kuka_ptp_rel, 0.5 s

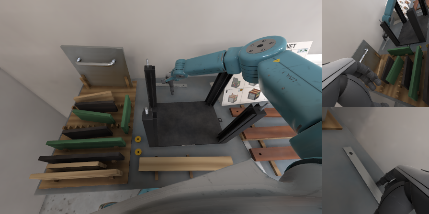R joints 94 27 -121 67 61 -36 67, 655 -215 10, -6 0 -100, 100 -2 -6, 64, tips 15 -6 125, 15 101 125, 6 44 74. L joints 57 99 -28 103 125 -77 -40, 402 437 341, 1 0 -100, -64 77 0, 37, tips 15 -21 124, 24 -73 126, 6 -73 125. Torso joints 240. Base. Head -16 56. Camera 165 -20 554, 54 -15 -82, -27 -96 0

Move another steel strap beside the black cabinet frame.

R: PTP_REL {A1 -0.76, A2 -4.42, A3 -0.65, A4 -5.94, A5 -0.19, A6 -2.18, A7 6.10}
R: GRIP(40.8)
R: SET_thumb({thumb_x 0.9, thumb_y 19.2, thumb_z -17.3})
L: PTP_REL {A1 0.01, A2 0.05, A3 -0.06, A4 0.07, A5 0.02, A6 0.07, A7 0.00}
L: GRIP(37.6)
